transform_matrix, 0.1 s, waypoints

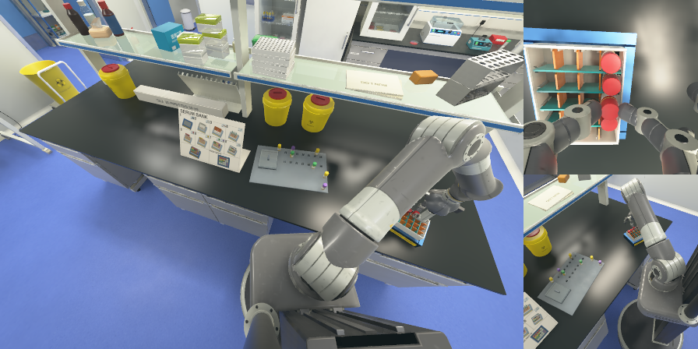R 292 -603 101, 4 -4 -100, 72 -69 6, 16, tips 0 -22 175, 30 94 176, 0 18 178, -30 95 176. Base. Camera 11 154 892, 55 -2 -83, -4 -100 0
matrix: 0.693 0.720 0.039 0.292 0.721 -0.691 -0.044 -0.603 -0.004 0.059 -0.998 0.101; gripper: 0.016; thumb: 0.000 -0.022 0.175; index: 0.030 0.094 0.176; middle: 0.000 0.018 0.178; ring: -0.030 0.095 0.176
base: 0.000 0.000 0.000

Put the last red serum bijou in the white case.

matrix: 0.692 0.720 0.040 0.292 0.722 -0.691 -0.046 -0.603 -0.005 0.061 -0.998 0.097; gripper: 0.019; thumb: 0.000 -0.024 0.175; middle: 0.000 0.020 0.178
base: 0.000 0.000 -0.001
